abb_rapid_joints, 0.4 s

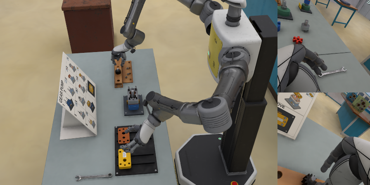R joints 103 60 -125 108 -135 48 -69, 625 -285 92, 7 -2 -100, 97 -25 7, 13, tips 15 30 134, 16 71 136, 7 47 80, -11 43 72. L joints 76 84 -93 127 -153 72 4, 597 382 157, 76 -27 -59, -18 -96 21, 67, tips 12 -9 134, 26 -93 136, 6 -92 135, -11 -44 71. Torso joints 765. Base. Camera 554 1336 1279, -2 -75 -66, -100 6 -3
T_ROB_R: MoveAbsJ [102.6,60.0,-125.2,108.5,-135.5,47.7,-69.1], vmax, fine, tool0;
T_ROB_R: g_MoveTo 13.0;
T_ROB_R: Set_thumb [15.2,29.9,134.2];
T_ROB_R: Set_index [16.5,71.2,135.5];
T_ROB_R: Set_middle [7.2,47.1,79.8];
T_ROB_R: Set_ring [-10.7,43.4,71.8];
T_ROB_L: MoveAbsJ [75.8,83.5,-93.3,126.6,-153.1,72.3,4.5], vmax, fine, tool0;
T_ROB_L: g_MoveTo 67.4;
T_ROB_L: Set_thumb [11.8,-8.9,133.9];
T_ROB_L: Set_index [25.8,-92.5,135.7];
T_ROB_L: Set_middle [6.5,-92.5,135.0];
T_ROB_L: Set_ring [-10.7,-43.8,71.1];
Set_torso [765.2];
Set_base [0.0,0.0,0.0];

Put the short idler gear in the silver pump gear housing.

T_ROB_R: MoveAbsJ [101.6,59.2,-124.8,107.5,-136.0,47.7,-68.6], vmax, fine, tool0;
T_ROB_R: g_MoveTo 13.1;
T_ROB_R: Set_thumb [15.0,29.9,134.2];
T_ROB_R: Set_index [16.3,71.4,135.5];
T_ROB_R: Set_middle [7.1,47.5,80.4];
T_ROB_R: Set_ring [-10.7,44.1,71.3];
T_ROB_L: MoveAbsJ [75.8,83.5,-93.3,126.5,-153.0,72.2,4.5], vmax, fine, tool0;
T_ROB_L: g_MoveTo 67.8;
T_ROB_L: Set_thumb [11.5,-8.6,133.8];
T_ROB_L: Set_index [25.7,-92.0,135.2];
T_ROB_L: Set_middle [6.5,-92.3,135.0];
T_ROB_L: Set_ring [-10.8,-43.8,71.2];
